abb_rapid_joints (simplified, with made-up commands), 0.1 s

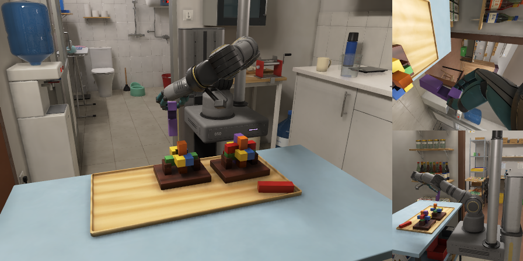R joints -4 58 -59 52 -11 98 35, 412 -280 1047, -75 6 -66, -8 -100 0, 19, tips 13 23 104, 17 55 105, 3 55 105. Torso joints 525. Base. Camera 1185 -461 1274, -89 29 -35, 31 95 0
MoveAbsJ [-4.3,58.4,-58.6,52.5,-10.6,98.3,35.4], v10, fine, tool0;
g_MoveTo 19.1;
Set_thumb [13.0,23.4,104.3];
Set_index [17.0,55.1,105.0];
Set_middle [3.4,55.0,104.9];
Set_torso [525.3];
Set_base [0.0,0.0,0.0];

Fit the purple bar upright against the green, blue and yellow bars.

MoveAbsJ [-11.0,60.6,-60.5,60.8,-13.6,95.8,31.9], v400, fine, tool0;
g_MoveTo 4.3;
Set_thumb [13.9,34.8,101.0];
Set_index [16.9,48.1,103.1];
Set_middle [3.7,50.9,103.3];
Set_base [-0.2,0.0,0.0];
